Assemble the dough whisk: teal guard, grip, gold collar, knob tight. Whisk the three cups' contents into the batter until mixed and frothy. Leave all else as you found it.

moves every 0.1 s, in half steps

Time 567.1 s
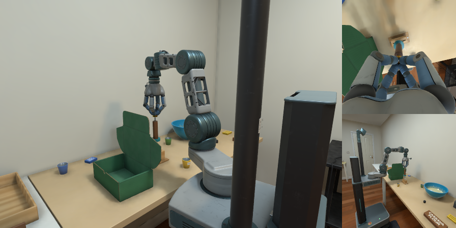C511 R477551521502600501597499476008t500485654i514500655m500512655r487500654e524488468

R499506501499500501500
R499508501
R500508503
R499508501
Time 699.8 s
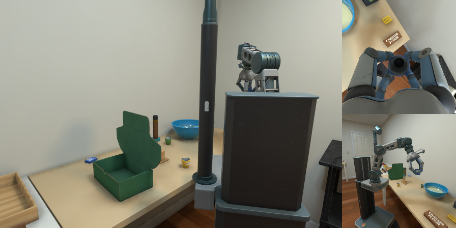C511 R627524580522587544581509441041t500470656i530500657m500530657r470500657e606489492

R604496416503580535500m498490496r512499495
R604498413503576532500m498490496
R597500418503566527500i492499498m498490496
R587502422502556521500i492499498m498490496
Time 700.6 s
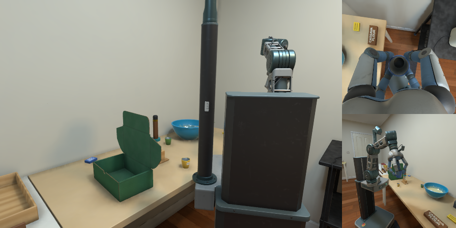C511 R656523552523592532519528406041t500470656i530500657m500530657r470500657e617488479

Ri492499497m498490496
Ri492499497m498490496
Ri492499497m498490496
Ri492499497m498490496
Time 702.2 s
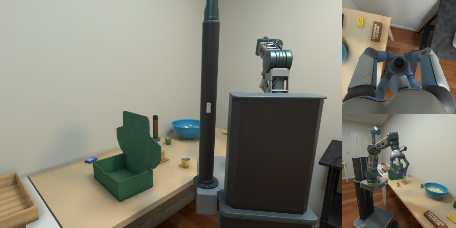C511 R646523553521592533526527407041t500470656i530500657m500530657r470500657e613488479

R499504501i492499497m498490496 B472499538
Ri492499497m498490496 B467499544
Rm498490496 B462499552
R500502503m498490496 B459498561
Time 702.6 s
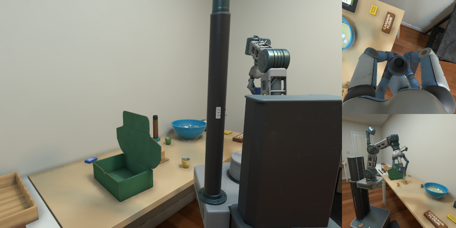C511 R623523548515592536541527413041t500470656i530500657m500530657r470500657e604487470

Rm498490496 B456498567
Rm498490496 B454498570
Rm498490496 B453498573
Rm498490496 B453497576
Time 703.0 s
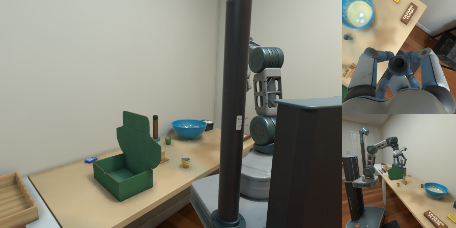C511 R590523537508592538560526425041t500470656i530500657m500530657r470500657e594487454

R524506497m498490496 B453497576
Rm498490496r512499495 B454497573
R538514500m498490496 B455498570
Rm498490496 B458498566
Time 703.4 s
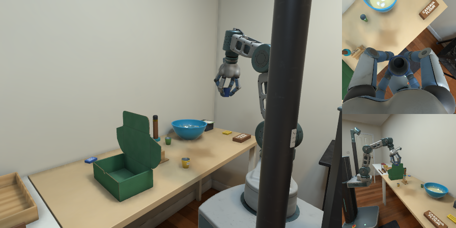C511 R570522517498592539575527440041t500470656i530500657m500530657r470500657e591487436

R496524510m498490496 B462498561
Rm498490496 B467498555
R483518509m498490496 B472499545
Rm498490496 B477499536
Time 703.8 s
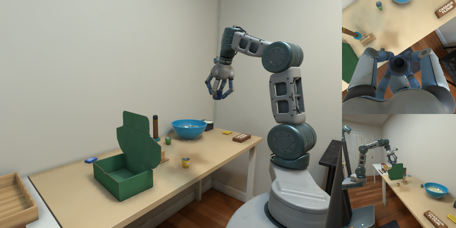C511 R556523501491592538584528453041t500470656i530500657m500530657r470500657e586488424

R476510505m498490496 B483499527
R485504505m498490496 B489500518
Rm498490496 B496500508
R509502508m498490496 B502500507
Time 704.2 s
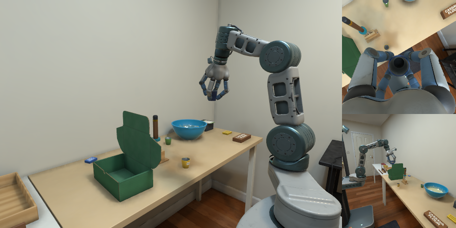C511 R549523496490592538586527457041t500470656i530500657m500530657r470500657e584488420

R507502507m498490496 B507500514
Rm498490496 B512500526
Rm498490496 B518500537
Rm498490496 B523501547
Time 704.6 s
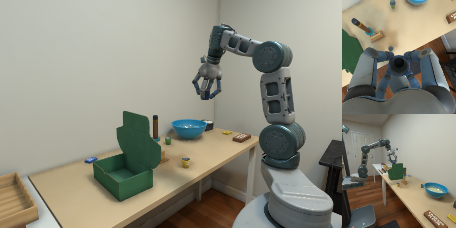C511 R538523498487592537588528462041t500470656i530500657m500530657r470500657e577487423

R486508503m498490496 B528501556
Rm498490496 B532502564
Rm498490496 B536502570
R504498496m498490496 B539503574
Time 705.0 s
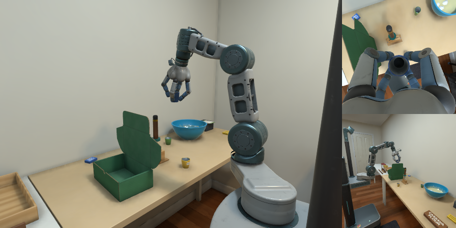C511 R498525498482593533594526478041t500470656i530500657m500530657r470500657e557487428

R522486482m498490496 B542503579
Rm498490496 B544504585
Rm498490496 B544504584
Rm498490496 B545505584
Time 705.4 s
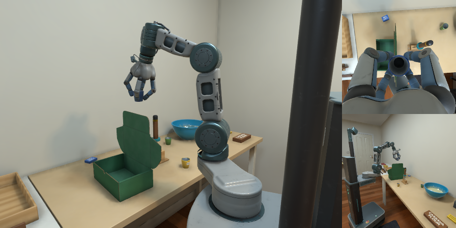C511 R456522480473592529596527503041t500470656i530500657m500530657r470500657e534486428

R502508510m498490496 B545505583
Rm498490496 B544505579
Rm498490496 B542504573
R506506497m498490496 B540504569
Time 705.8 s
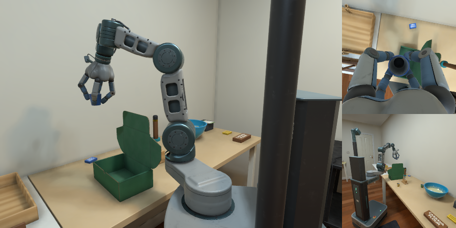C511 R416524460468592521593527525041t500470656i530500657m500530657r470500657e504486424

R512500490m498490496 B537504564
Rm498490496 B533503557
Rm498490496 B529503547
Rm498490496 B524503539
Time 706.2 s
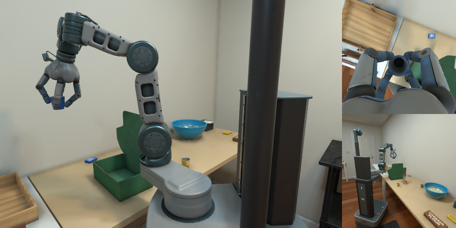C511 R392524435464592515587527541041t500470656i530500657m500530657r470500657e483486416

R506500500m498490496 B519502531
Rm498490496 B514502522
R502502504499500501500m498490496 B508502514
R494504503m498490496
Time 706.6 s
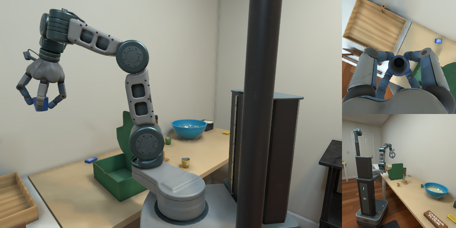C511 R384523427463592513584527546041t500470656i530500657m500530657r470500657e474486412

Rm498490496
R501500501m498490496
Rm498490496
Rm498490496
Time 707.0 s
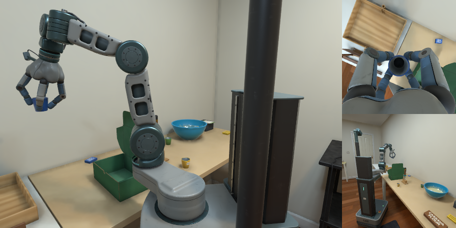C511 R384523427463592513584528546041t500470656i530500657m500530657r470500657e473486413

Rm498490496
Rm498490496
Rm498490496
Rm498490496
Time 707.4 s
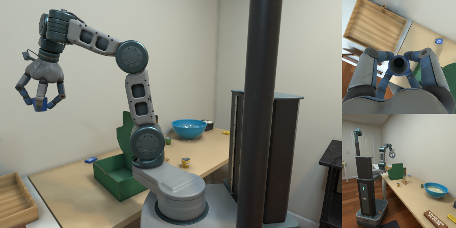C511 R384523427463592513584528546041t500470656i530500657m500530657r470500657e473486413

Rm498490496
Rm498490496 B500500500
R495504514m498490496
R479508535500502500500m498490496
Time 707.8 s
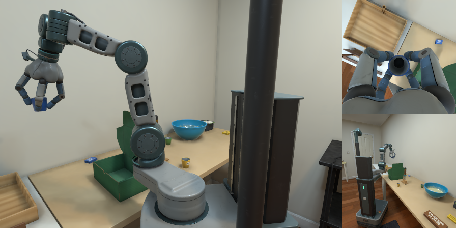C511 R383524428463592513584527546041t500470656i530500657m500530657r470500657e473487413

R465518565m498490496
R453532587m498490496
R456552601500500503500m498490496
R462570604m498490496
